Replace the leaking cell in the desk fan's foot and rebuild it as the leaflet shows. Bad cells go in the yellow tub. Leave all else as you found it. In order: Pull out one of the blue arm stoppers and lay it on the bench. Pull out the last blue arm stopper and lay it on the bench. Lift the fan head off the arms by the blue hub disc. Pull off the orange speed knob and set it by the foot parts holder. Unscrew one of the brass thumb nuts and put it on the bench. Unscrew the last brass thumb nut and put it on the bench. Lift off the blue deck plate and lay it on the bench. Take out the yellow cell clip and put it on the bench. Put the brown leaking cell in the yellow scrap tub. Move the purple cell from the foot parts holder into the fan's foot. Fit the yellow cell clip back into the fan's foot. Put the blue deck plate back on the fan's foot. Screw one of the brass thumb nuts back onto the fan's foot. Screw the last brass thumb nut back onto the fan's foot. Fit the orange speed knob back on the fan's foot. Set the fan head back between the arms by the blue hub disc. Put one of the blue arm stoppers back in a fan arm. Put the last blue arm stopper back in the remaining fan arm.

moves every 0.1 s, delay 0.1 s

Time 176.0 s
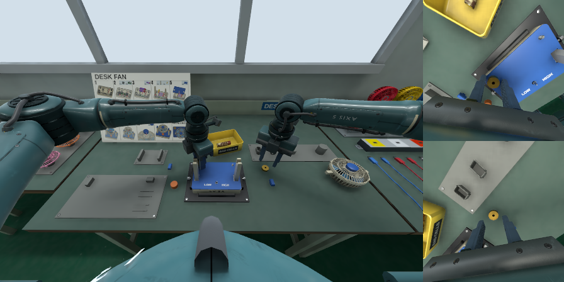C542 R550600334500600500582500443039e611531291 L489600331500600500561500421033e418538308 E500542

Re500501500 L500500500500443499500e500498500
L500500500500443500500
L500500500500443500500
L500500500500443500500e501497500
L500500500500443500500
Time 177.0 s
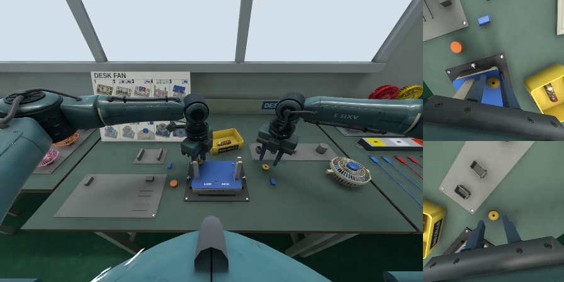C542 R550599334500600500582500443039e611531291 L489598331500600500540500592033e418536308 E500542

L500500500500466500500
L500501500500487500500
hold
hold
L500500500500523500484
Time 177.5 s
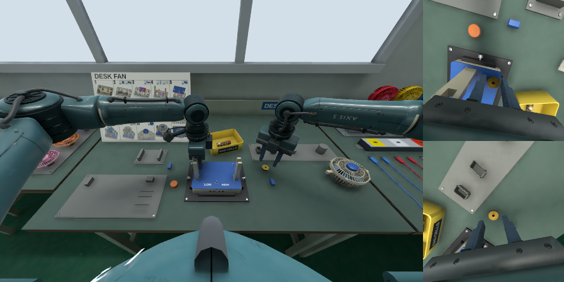C542 R550600334500600500582500443039e611531291 L489599331500600500499500600033e418536308 E500542

L500500500500546500500
L500500500500557500500e500500500
L500500500500557500500
L500500500500557500500
L500500500500558500500e500501500
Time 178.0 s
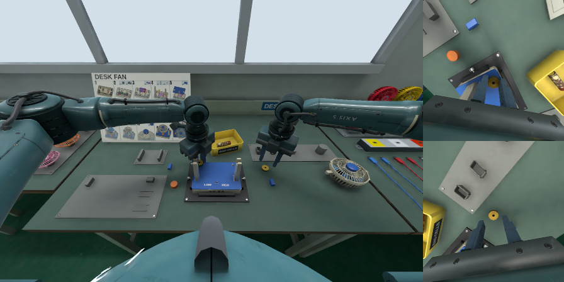C542 R550600334500600500582500443039e611532291 L489600331500600500574500568024e418537308 E500542

L500500500500558500490
L500500500500557500500
L500500500500556500500e501498500
L500500500500556500500
L500500500500557500500
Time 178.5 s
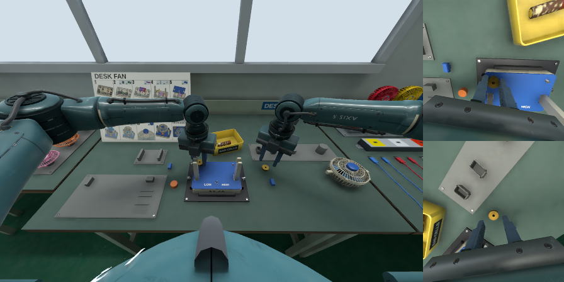C542 R550599334500600500582500443039e611531291 L489598331500600500596500471024e418536308 E500542

L500500500500557500500
L500500500500557500500e500499500
L500500500500557500500
L500500500500558500500
L500500500500557500500
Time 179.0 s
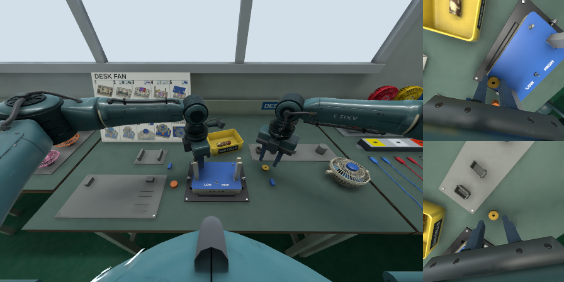C542 R550600334500600500582500443039e611531291 L489599331500600500523500403024e418537308 E500542

L500500500500556500500e500500500
L500500500500557500500
L500500500500557500500
L500500500500557500500e501498500
L500500500500557500500
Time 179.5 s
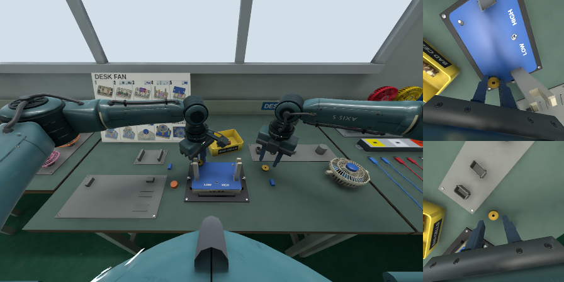C542 R550600334500600500582500443039e611532291 L489600331500600500428500430024e417538308 E500542

L500500500501558500500
L500500500501557500500
L500500500500557500500e501498500
L500500500500557500500
L500500500500557500500
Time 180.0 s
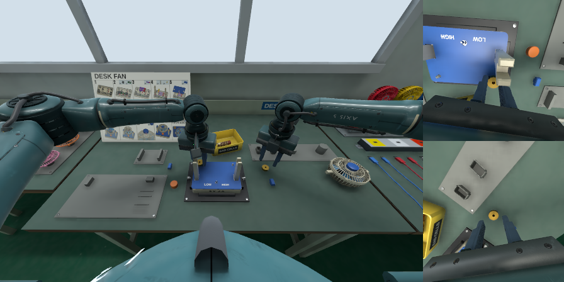C542 R550599334500600500582500443039e611531291 L489599332500600500404500527024e418537308 E500542

L500500500500557500500
L500500500500554500500e500499500
L500500500500534500500
L500500500500513500500
hold
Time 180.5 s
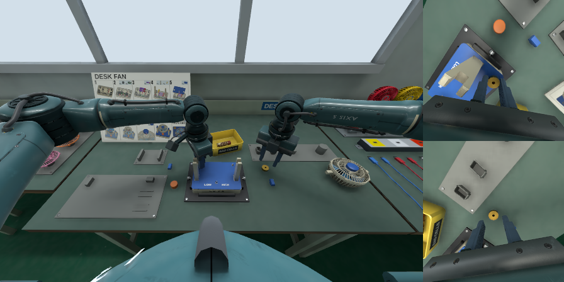C542 R550600334500600500582500443039e611531291 L489600332500600500453500588024e418538308 E500542

hold
L500500500500477500510
L500500500500454500509
L500500500500444500500e501498500
L500500500500443500500
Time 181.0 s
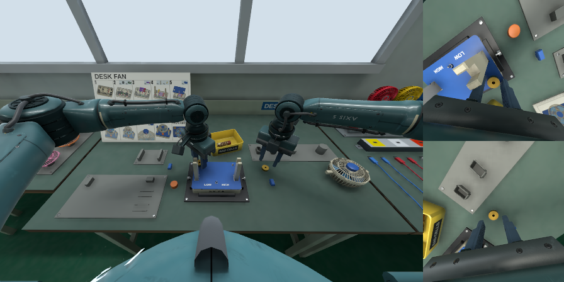C542 R550600334500600500582500443039e611531291 L489599331500600500421501562033e418538308 E500542

L500500500500443500500
L500500500500443500500
L500500500500444500500e500499500
L500500500500443500500
L500500499500442500500e500498500
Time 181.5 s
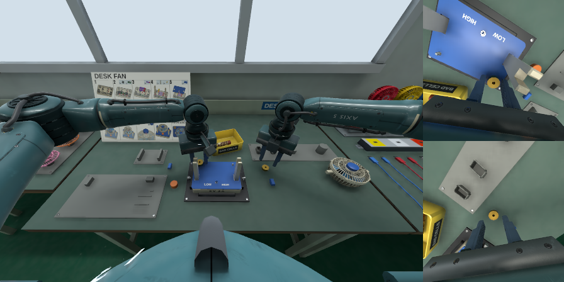C542 R550600334500600500582500443039e611532291 L489599332500600500407500464033e418538308 E500542

L500501499500443500500
L500500500500444500500e501497500
L500500500500443500500
L500499500500443500500
L500499500500443500500
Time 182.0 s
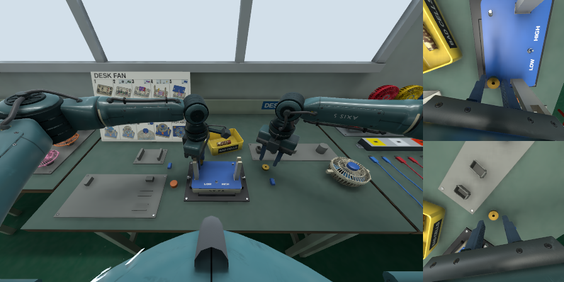C542 R550599334500600500582500443039e611531291 L489599331500600500484500401033e418536308 E500542

L500501500500443500500e500498500
L500501500500443500500
L500500500500443500500
L500500500500443499500e500500500
L500500501500443499500
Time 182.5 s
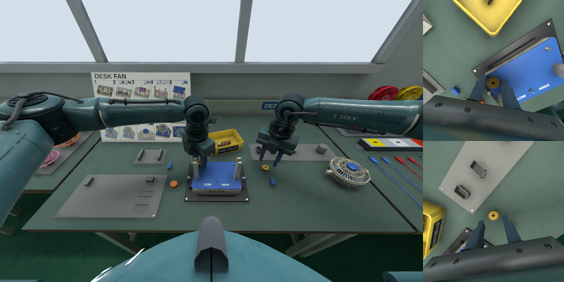C542 R550600334500600500582500442039e611531291 L489599331500600500577500436033e418537308 E500542

L500500500500443500500
L500500500500443500500e500499500
L500500500500443500500
L500500500500443500500e500498500
L500500500500443500500
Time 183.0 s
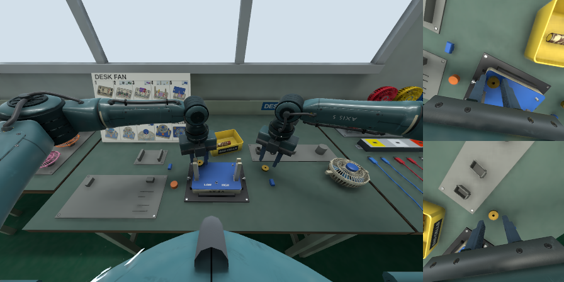C542 R550600334500600500582500443039e611532291 L489600331500600500594500534033e418537308 E500542

L500499500500444500500e501496500
L500500500500444500500
L500500500500442500500
L500500500500446499500
L500500500500466500500
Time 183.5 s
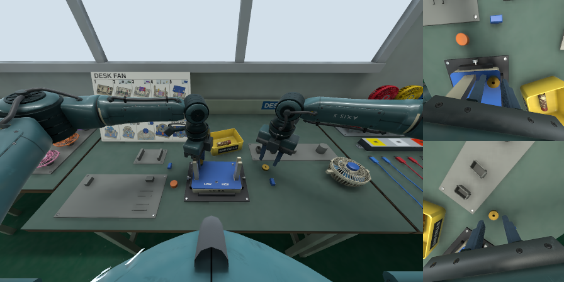C542 R550599334500600500582500443039e611531291 L489599331500600500519500598033e418536308 E500542

L500500500500487500500
hold
hold
L500500500500524500484e500498500
L500500500500547500500
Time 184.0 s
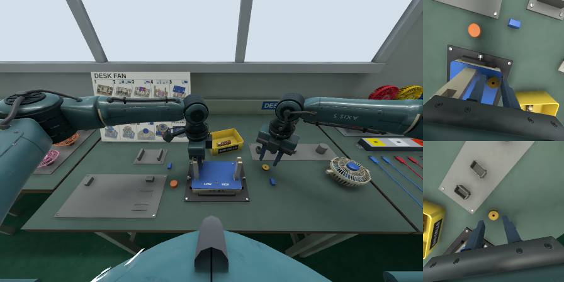C542 R550599334500600500582500443039e611531291 L489599331500600500502500600033e418536308 E500542

L500500500500556500500
L500501500500557500500e500500500
L500500500500557500500
L500500500500558500500
L500500500500557500500
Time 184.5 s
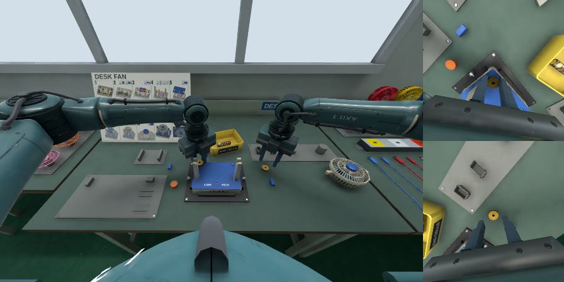C542 R550600334500600500582500443039e611532291 L489600331500600500586500551025e418537308 E500542

L500500500500557500500e500500500
L500500500500557500500
L500500500500557500500
L500500500500557500490e501499500
L500500500500557500500
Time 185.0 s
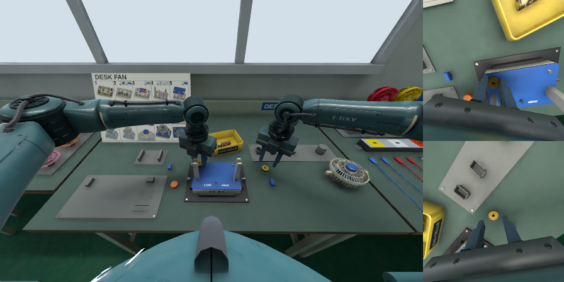C542 R550600334500600500582500443039e611532291 L489600331500600500588500452025e418538308 E500542

L500500500500557500500
L500500500500558500500e500501500
L500500500500558500500
L500500500500557500500
L500500500500557500500e501497500
